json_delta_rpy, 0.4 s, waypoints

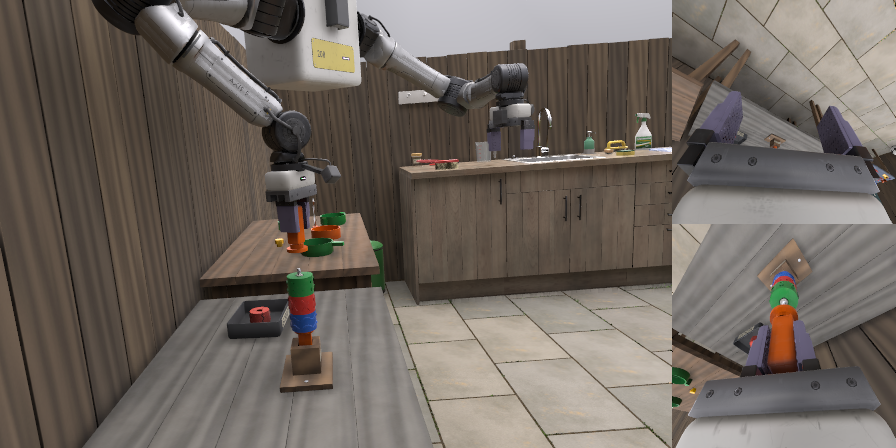R 224 -416 1027, 0 1 -100, 5 -100 -1, 25. L 485 210 1126, 1 -3 -100, 88 -47 3, 94. Base. Camera 780 -1154 1188, -52 83 -18, 85 52 -7

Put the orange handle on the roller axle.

{"right": {"position": {"x": 0.2, "y": -0.1, "z": -27.4}, "rotation": {"roll": -0.1, "pitch": 0.0, "yaw": 0.0}, "grip": 0.00}, "left": {"position": {"x": -0.1, "y": 0.0, "z": 0.0}}, "base": {"forward": -0.1, "left": 0.0, "turn_left": 0.0}}
